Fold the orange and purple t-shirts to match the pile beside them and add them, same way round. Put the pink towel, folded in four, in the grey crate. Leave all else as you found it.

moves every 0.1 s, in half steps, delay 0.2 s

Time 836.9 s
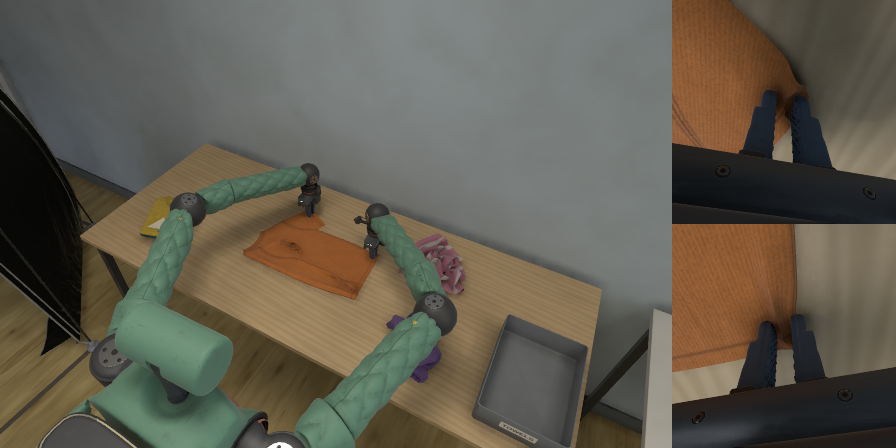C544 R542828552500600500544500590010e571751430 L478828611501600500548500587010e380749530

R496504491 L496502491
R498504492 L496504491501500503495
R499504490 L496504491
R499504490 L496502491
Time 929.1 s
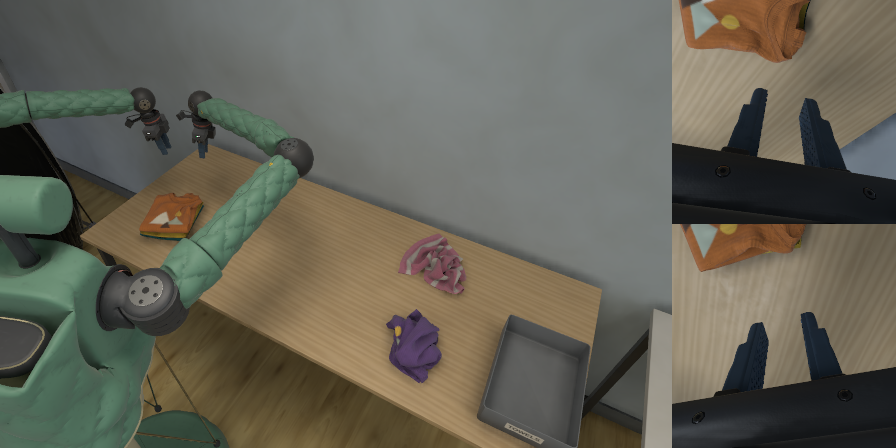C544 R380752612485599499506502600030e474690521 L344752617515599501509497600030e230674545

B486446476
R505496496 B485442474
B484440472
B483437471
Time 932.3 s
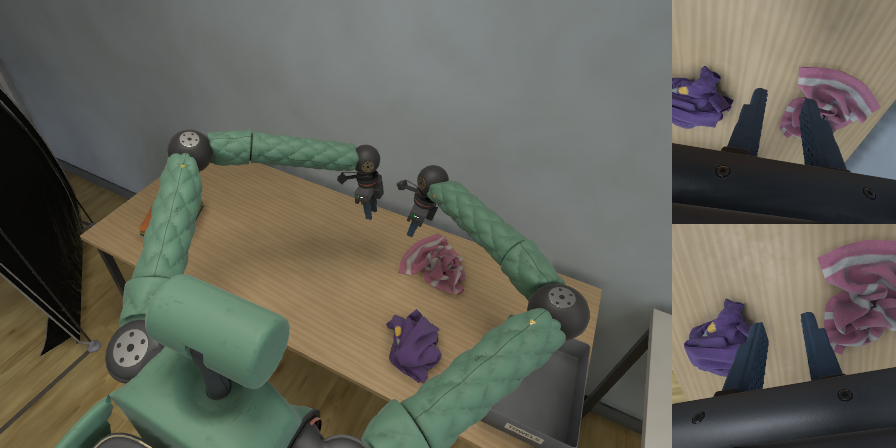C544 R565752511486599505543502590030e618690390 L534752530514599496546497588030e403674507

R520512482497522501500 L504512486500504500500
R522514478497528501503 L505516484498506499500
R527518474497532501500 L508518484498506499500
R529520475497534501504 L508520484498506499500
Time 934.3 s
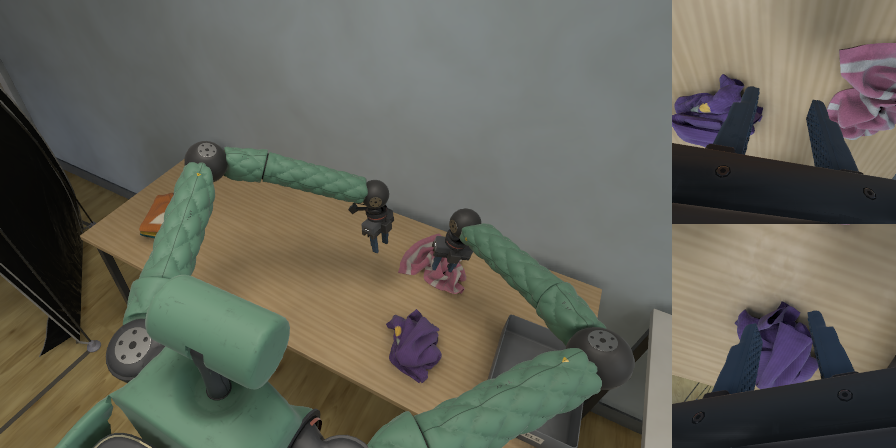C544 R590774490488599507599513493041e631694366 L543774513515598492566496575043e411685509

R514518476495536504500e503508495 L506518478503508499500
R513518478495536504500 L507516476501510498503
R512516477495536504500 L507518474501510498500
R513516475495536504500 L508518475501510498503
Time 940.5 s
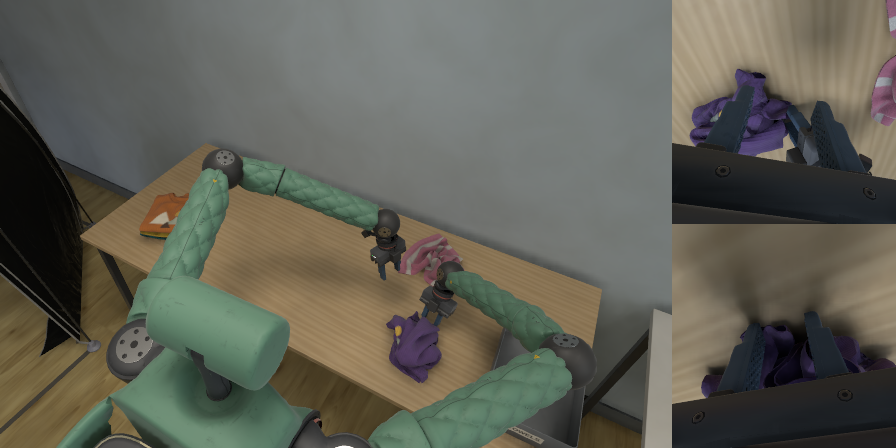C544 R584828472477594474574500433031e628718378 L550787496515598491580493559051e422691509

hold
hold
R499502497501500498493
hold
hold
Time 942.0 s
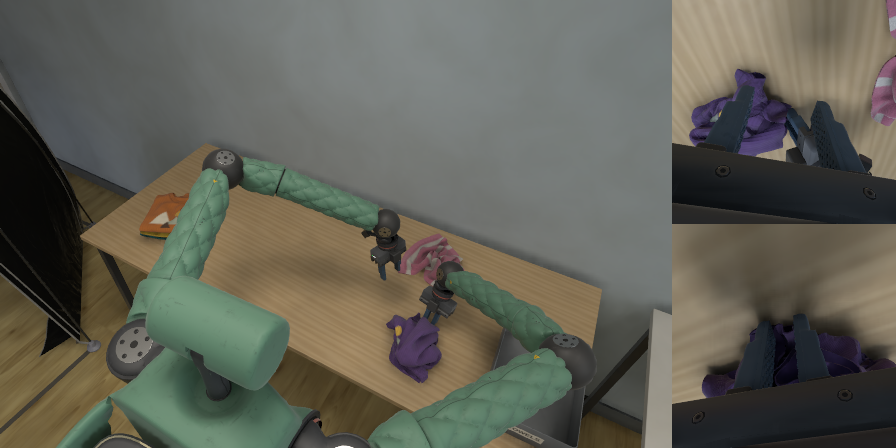C544 R584828473477594474574500433018e628718377 L551787496515598491580493559051e422691509

R498496499500500500500
hold
hold
hold
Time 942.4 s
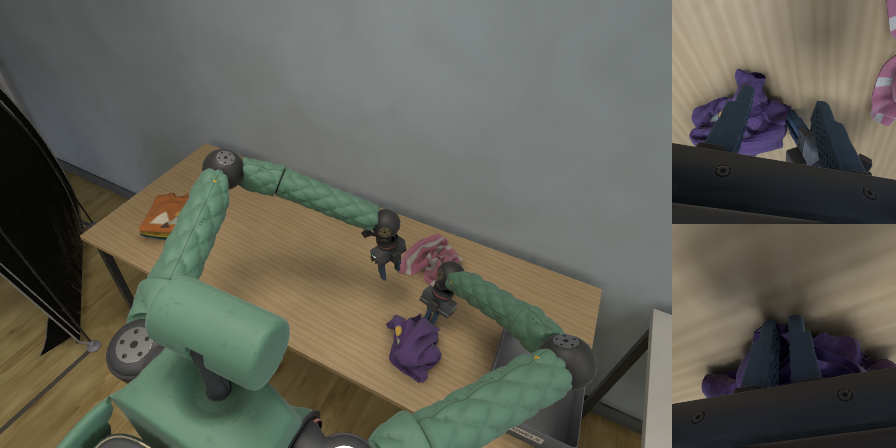C544 R584828472476594474574500433011e628718377 L551787496515598491580493559051e422691509

hold
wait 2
R499492502500500500494 L486494503500498500500
R502484508499500497494 L474492508500496500500
R503474514 L462486512500494500500
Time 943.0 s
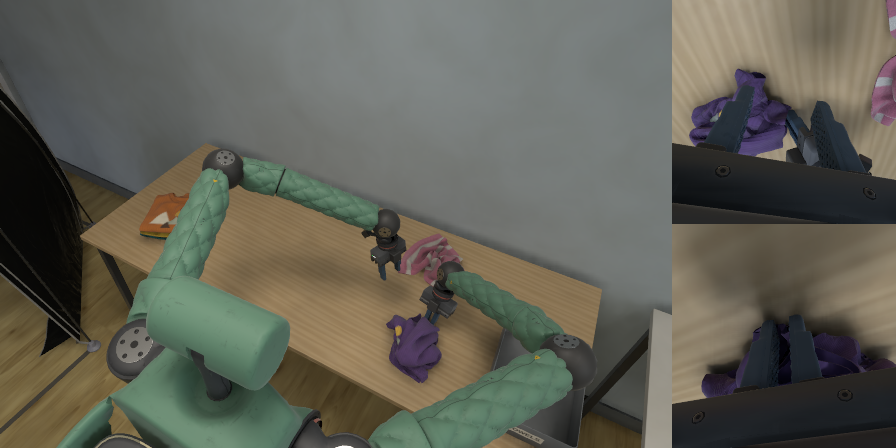C544 R584828472476594474574500433011e628718377 L550787496515598491580493559051e422691509

R503468518 L455484513497494501500
R503462523501500498500 L448482516497492501500e463498503
R501454529502498497500 L446480519499492502500
R498448534505494496500 L444478520500492500500
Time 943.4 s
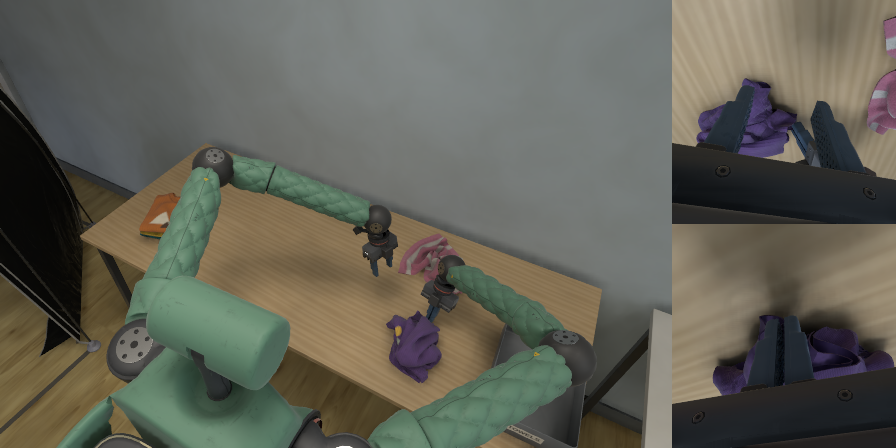C544 R585823476477594474574499433004e628716378 L543785499515598491578494563051e415690510

R492448537508492495500 L445480518499490502500
R487450541509490494500 L446482516499490502500
R483452539510490495500 L452484513497492501500e469502500
R484458535510490495500 L461486511498494499500
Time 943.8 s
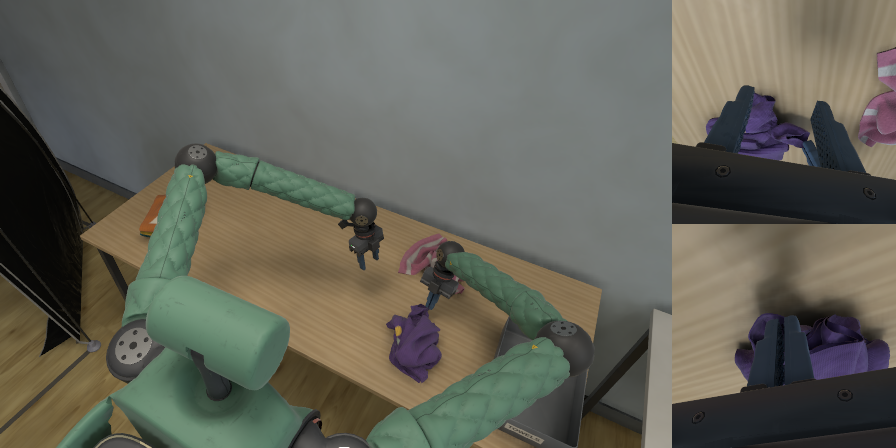C544 R584813483481595477577500436004e626711381 L532781503515599492573495568051e404688510

R486466527509490496500 L470486507500496500500
R488472521507492497500 L479490504499496502500
R491478515505494499500 L486492503
L493496500500498500500
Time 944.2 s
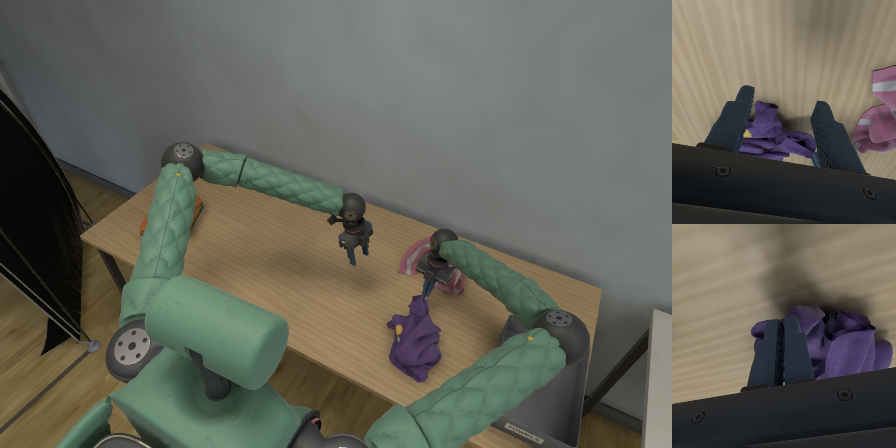C544 R581805490486597482581501442004e624707385 L524779505516598491570495571051e395686509

R499494502
R499496497501500498500
L499496497
R499498497
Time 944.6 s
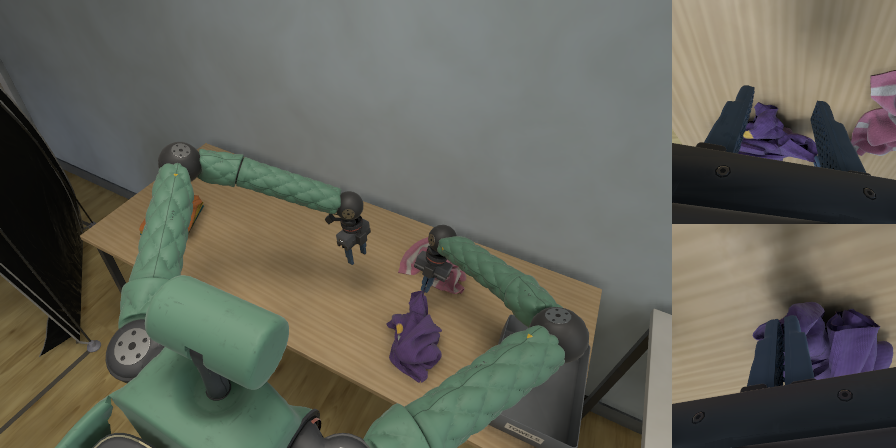C544 R581803492487598483583501444004e623706386 L523779506515598491569496572051e393686509

hold
hold
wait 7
R495482497502500501500 L488496504499498497500
R491464495506498501500e498492503 L477496512498498496500
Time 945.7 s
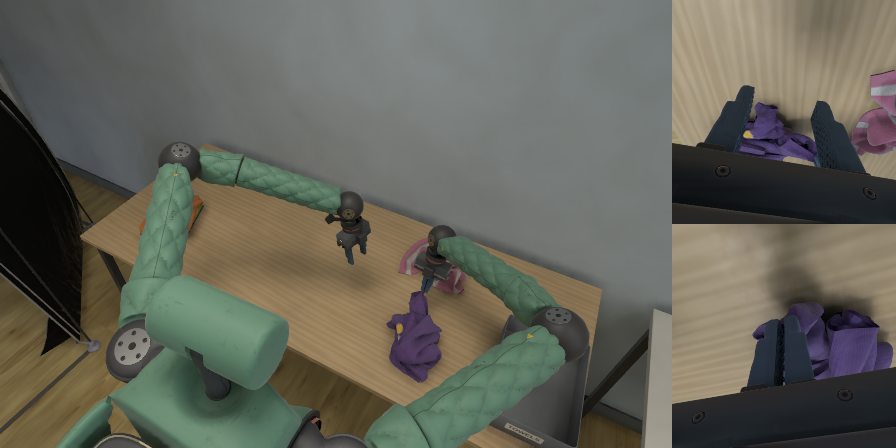C544 R581803492487598484583501444004e623706386 L523779506515598491569496572051e393686509

R485446493509496501500e501480494 L461494518495496492500
R479432492512496500500e503478490 L452492522494494491500
R475422494513496501500e505476484 L445494525492494490500
R474416493515494502500e505476484 L446494528492494490500
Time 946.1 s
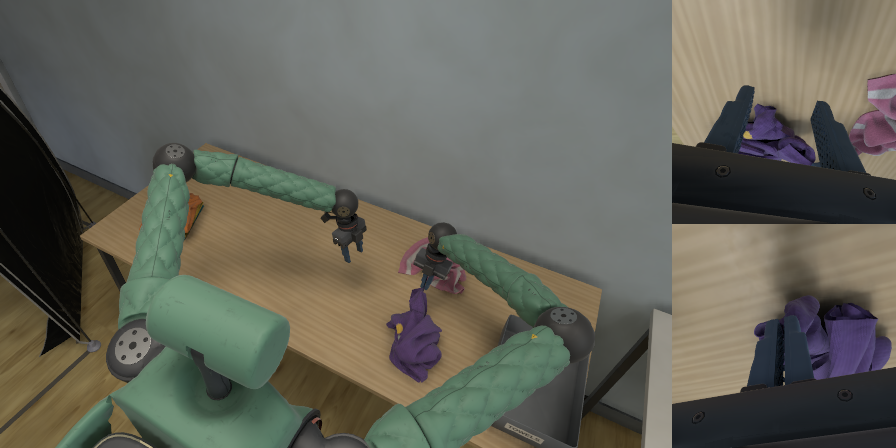C544 R579798491487598487583504445004e624702383 L519778508518598490568495573051e387687509

R474414493517494503500e506474478 L447496529493492489500
R474414493517494503500 L452492525493494489500
R472414492517494503500 L456494522492494490500e453526493
R471412494519494504500 L459494522492496490500e462524493
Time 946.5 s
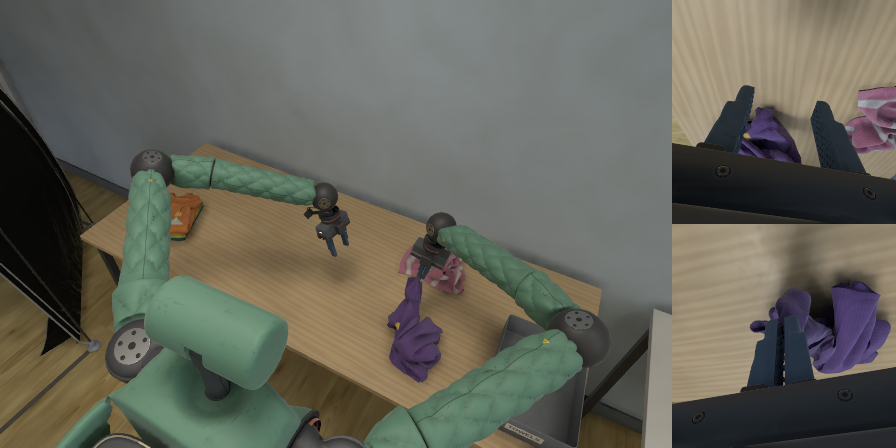C544 R574781490486599497585510449004e626694377 L508777514526595485564494577051e371692507

R469412493517492506500 L460494520492496490500e460526492
R469416493517492506500 L464496518492496490500e465528493
R466414491520494505500 L465494519493496489500e467526492
R466414491520494505500 L466494517493496489500
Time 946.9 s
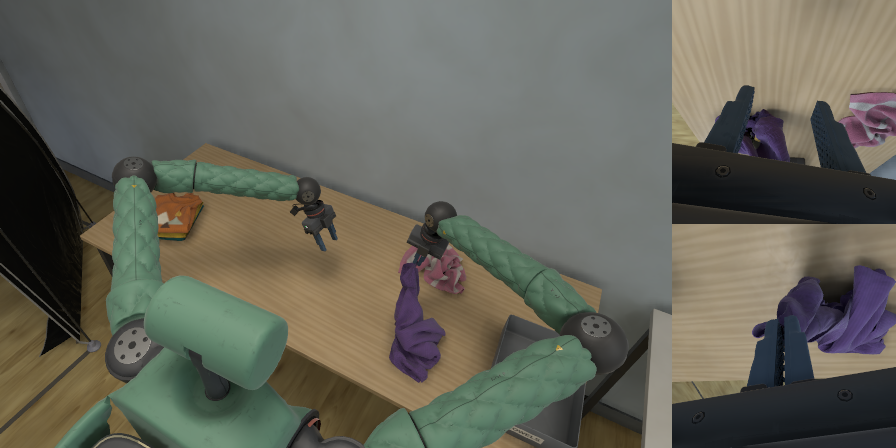C544 R568763489484598509587519455004e628687370 L499777519534592481561494579051e359696504

R466414494522492506500 L467494515492496490500
R465414495519492507500 L471494513492496490500
R466414498519494507500 L473496514494496491500
R467414501520494505500e499488495 L470496515494496491500
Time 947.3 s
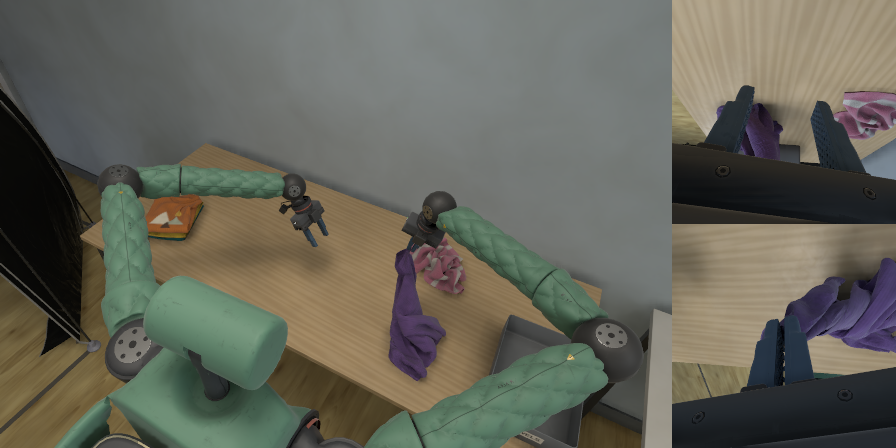C544 R560746488479595523589528463004e630683363 L491776524542588477558494581051e349701501

R466414505520492505500e496484500 L472496511492498490500
R466412510520492505500e492482505 L474496512492498490500
R467412513520494502500 L477496512492496490500
R467414515520494502500 L477496512492496490500
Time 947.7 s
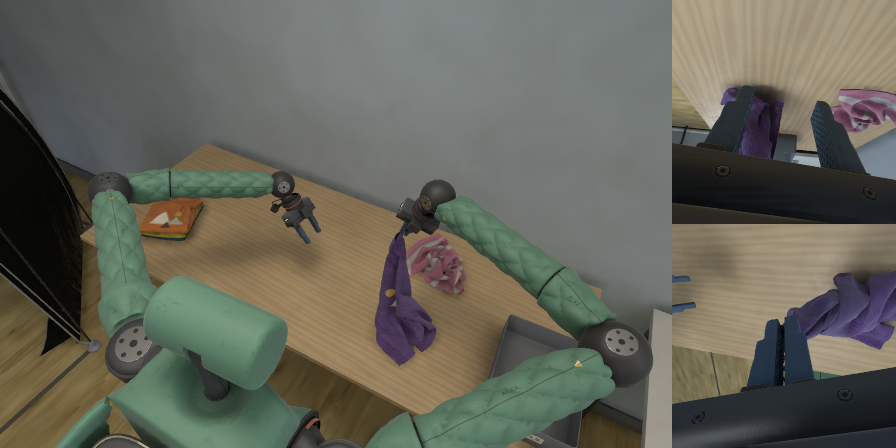C544 R553728489474590535589536472004e630679359 L485776527548584473556495583051e341705498

R466412517520494502500 L475498511492498490500e487518494
R466416517517494503500 L478496510492498490500e489516496
R464416518517494503500 L480494509494496491500e493514496
R461416518518494501500e482482526 L480498509494496491500e492516498
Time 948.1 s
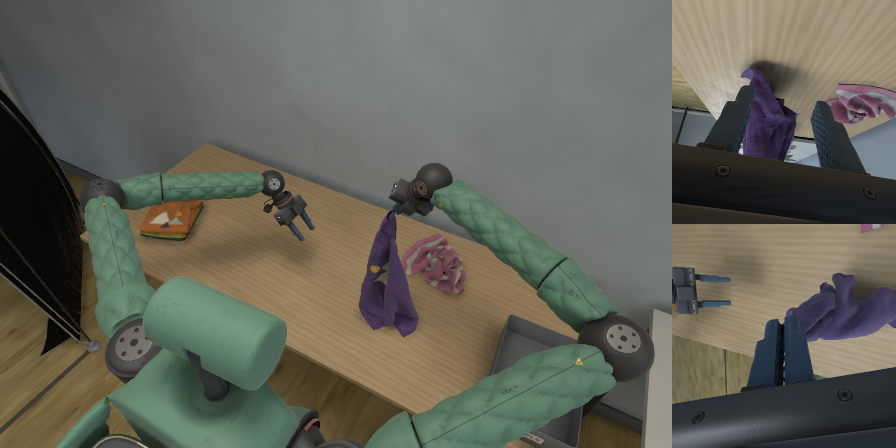C544 R546710493471584546589541481004e628674360 L480776530554578469554496584051e336709496

R461420518518496501500 L479498508494496491500e497518498
R461414518518496501500 L480492509492498490500
R459422517517496503500e480482533 L482500506491498492500
R460418520515496502500 L485496505494498491500
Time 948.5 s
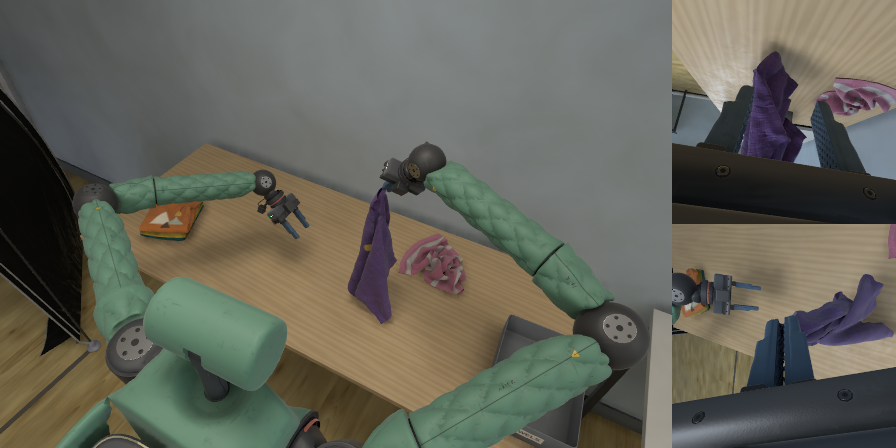C544 R538693498468578554589544490004e625668363 L475775533560573467551497586051e331711493

R464432518513496501500 L488496504495498492500
R467442515512496500500 L489498503494498494500
R477452512509498501500 L495496501495498497500
R482464506507498500500 L496496500498500496500
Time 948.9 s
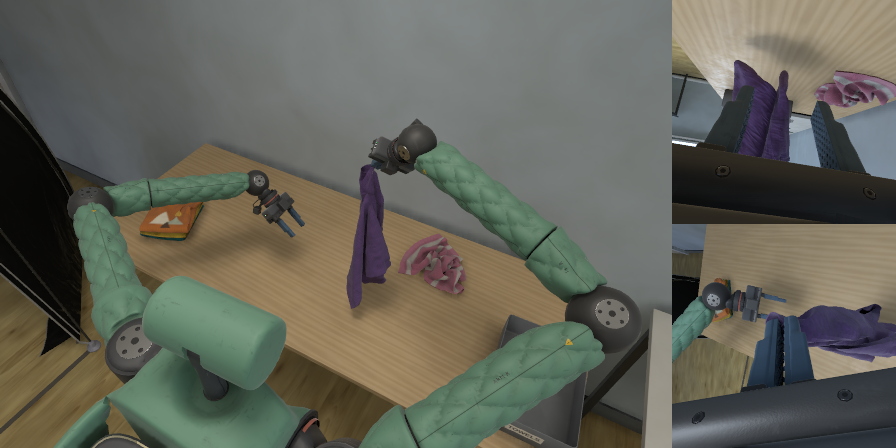C544 R529678502466571561589545497004e621663367 L472776534565567464550499587051e328713491

R491478499 L498496499499500497500
R499492497502500501500
hold
hold
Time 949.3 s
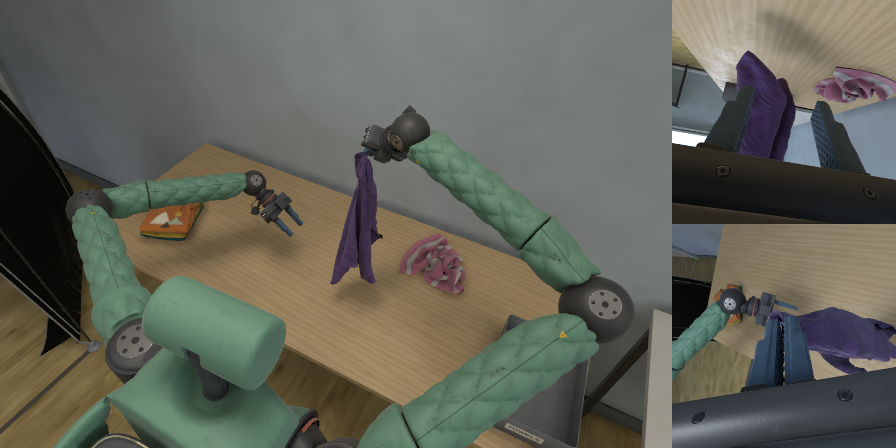C544 R525671505465568564589545501004e618660370 L471776535567564463549500587051e327714491

hold
hold
R500496493
L500496496
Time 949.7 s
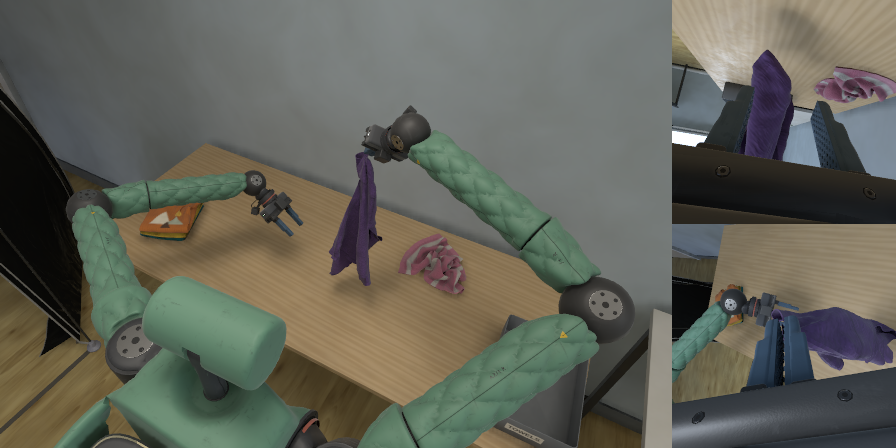C544 R525671505465568564589545501004e618660370 L471776535567564463549500587051e327714491

hold
hold
hold
hold
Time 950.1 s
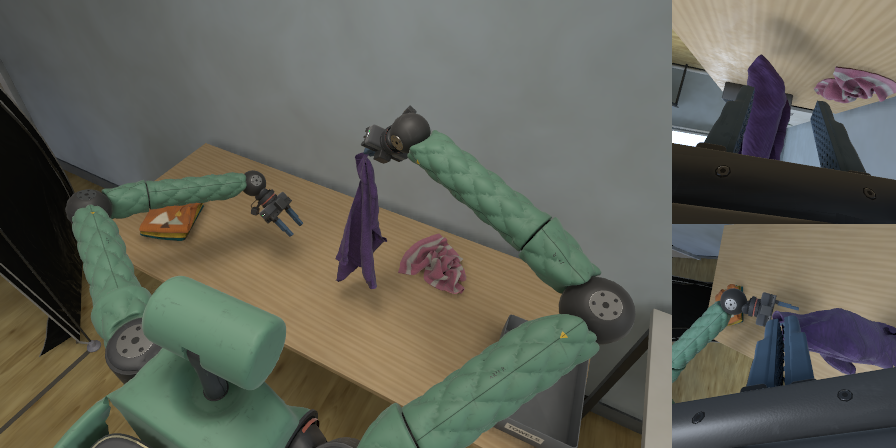C544 R525671505465568564589545501004e618660369 L471776535567564463549500587051e327714491

hold
hold
hold
hold
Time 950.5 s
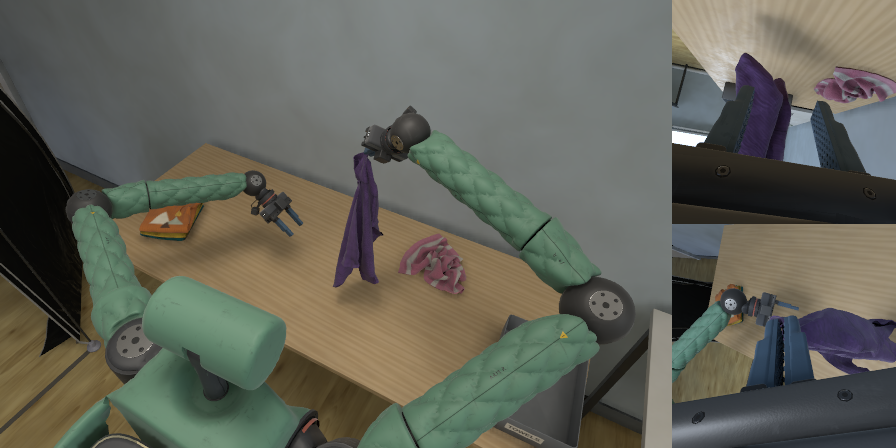C544 R525671505465568564589545501004e618660369 L471776535567564463549500587051e327714491

hold
hold
hold
hold
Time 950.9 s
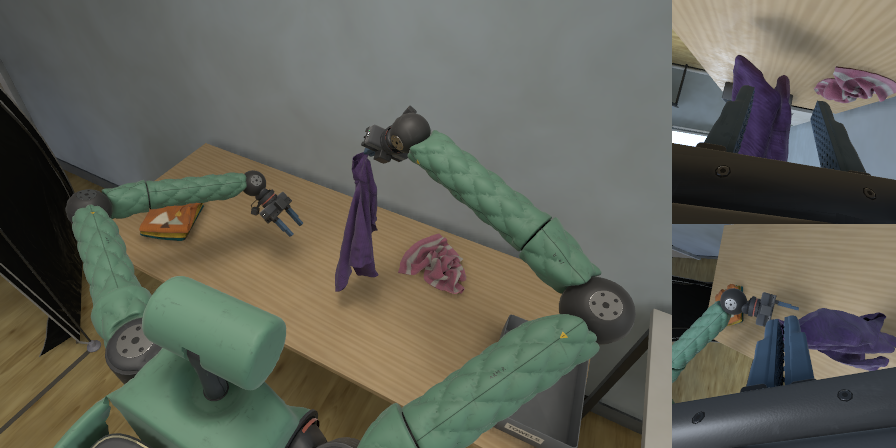C544 R525671505465568564589545501004e618660369 L471776535567564463549500587051e327714491

hold
hold
hold
hold
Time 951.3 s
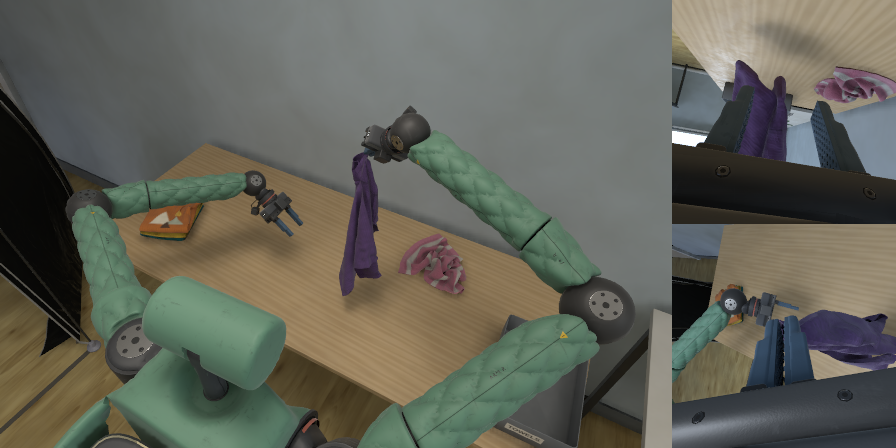C544 R525671505465568564589545501004e618660369 L471776535567564463549500587051e327714491

hold
hold
hold
hold
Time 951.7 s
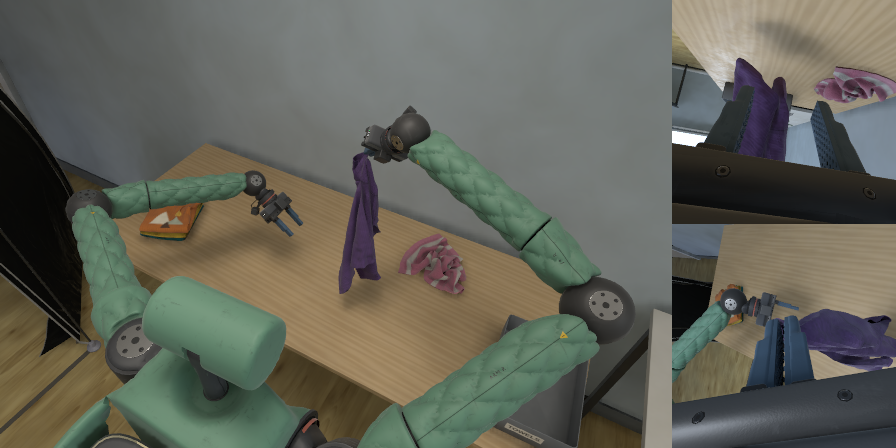C544 R525671505465568564589545501004e618660369 L471776535567564463549500587051e327714491

hold
hold
hold
hold
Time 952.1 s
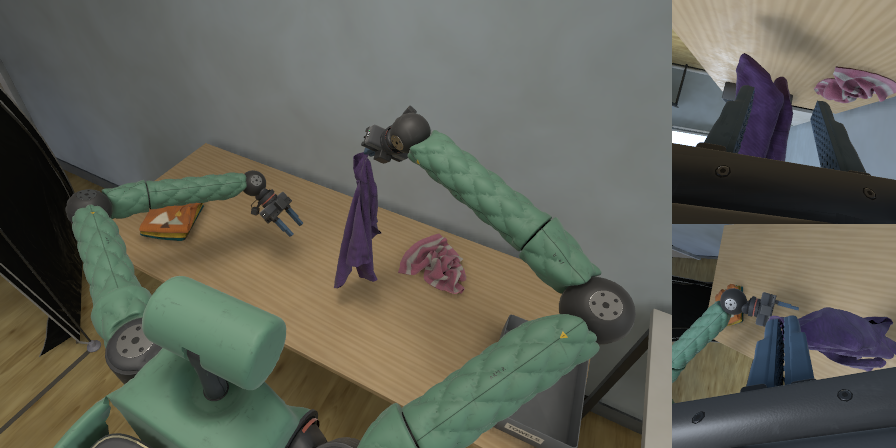C544 R525671505465568564589545501004e618660369 L471776535567564463549500587051e327714491

hold
hold
hold
hold
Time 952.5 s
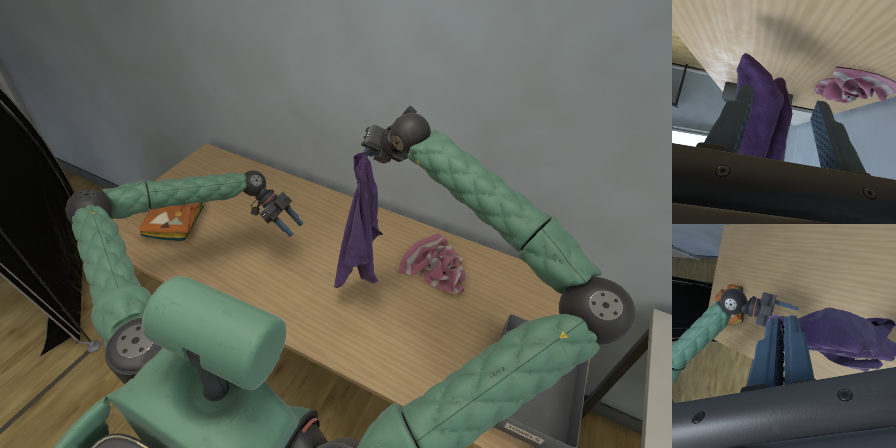C544 R525671505465568564589545501004e618660369 L471776535567564463549500587051e327714491

hold
hold
hold
hold
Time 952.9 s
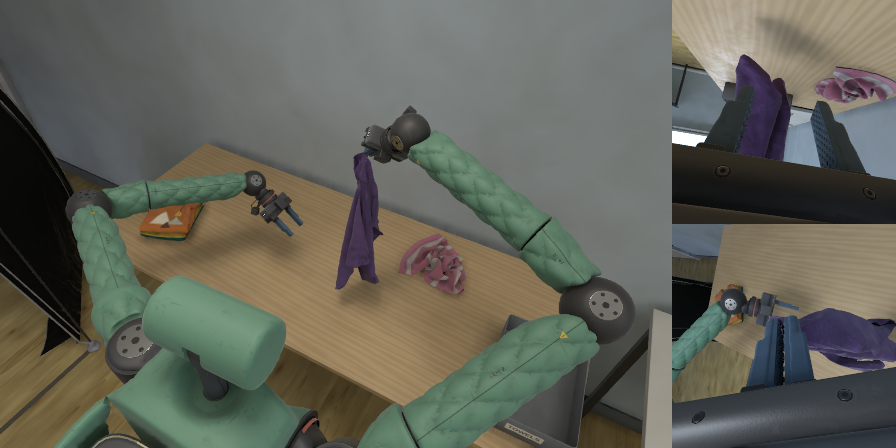C544 R525671505465568564589545501004e618660369 L471776535567564463549500587051e327714491

hold
hold
hold
hold
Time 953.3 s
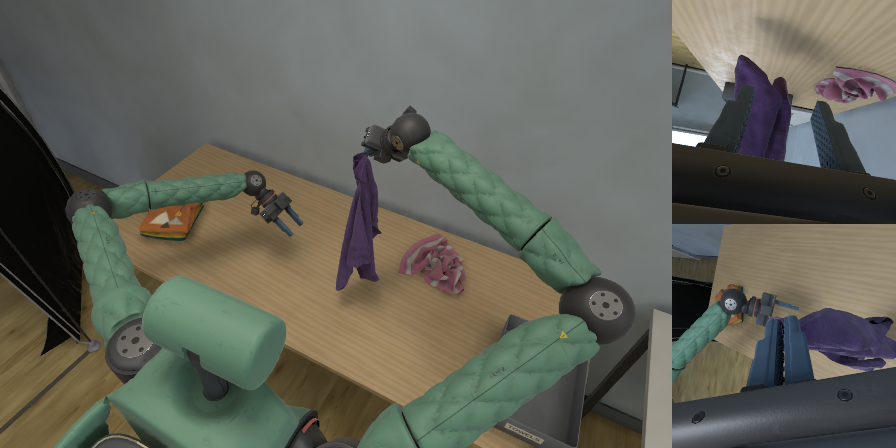C544 R525671505465568564589545501004e618660369 L471776535567564463549500587051e327714491

hold
hold
hold
hold
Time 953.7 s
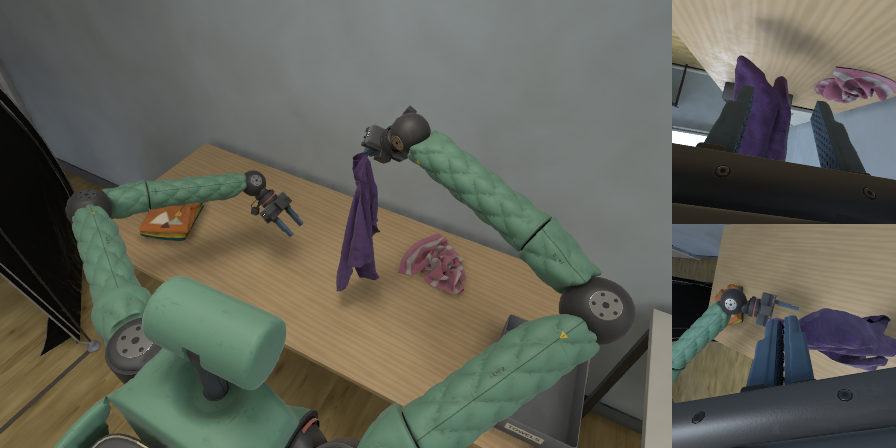C544 R525671505465568564589545501004e618660369 L471776535567564463549500587051e327714491

hold
hold
hold
hold
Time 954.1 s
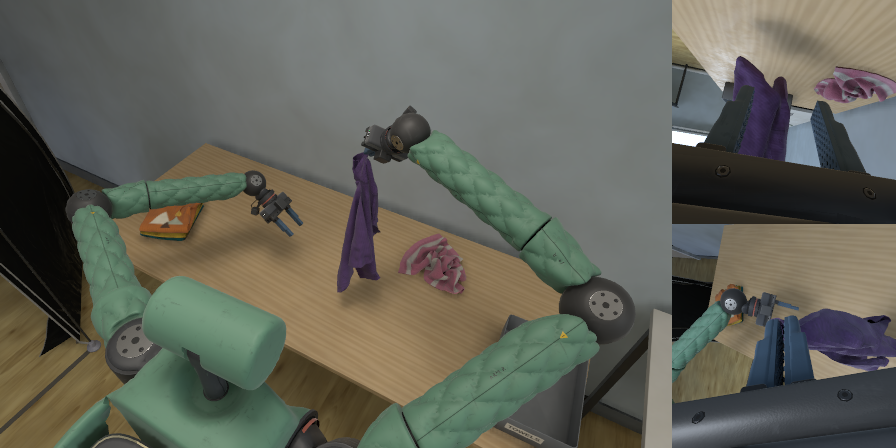C544 R525671505465568564589545501004e618660369 L471776535567564463549500587051e327714491

hold
hold
hold
hold
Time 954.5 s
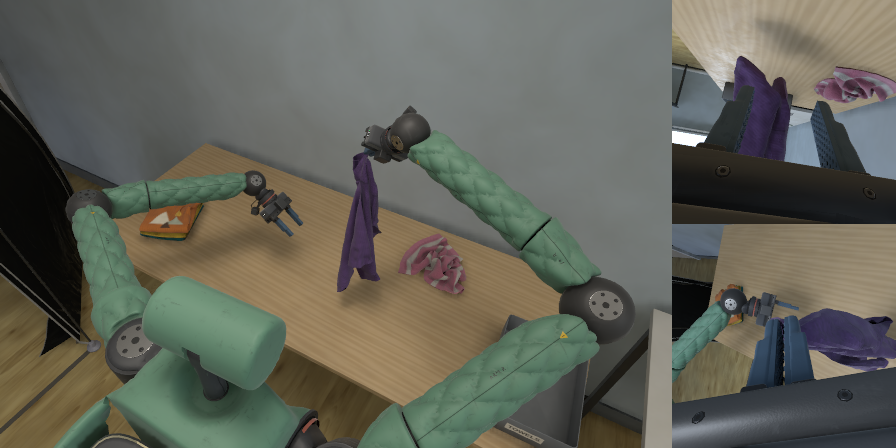C544 R525671505465568564589545501004e618660369 L471776535567564463549500587051e327714491

hold
hold
hold
hold
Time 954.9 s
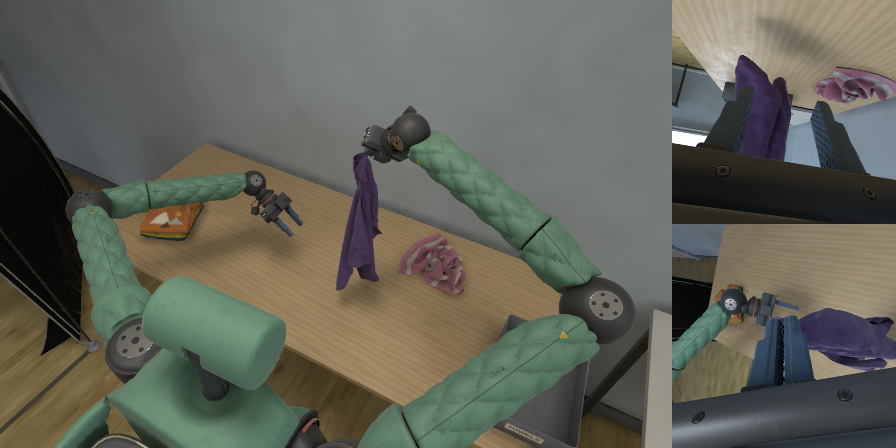C544 R525671505465568564589545501004e618660369 L471776535567564463549500587051e327714491

hold
L513502501498504499500
L526508504496508495500
L544516505494512491500
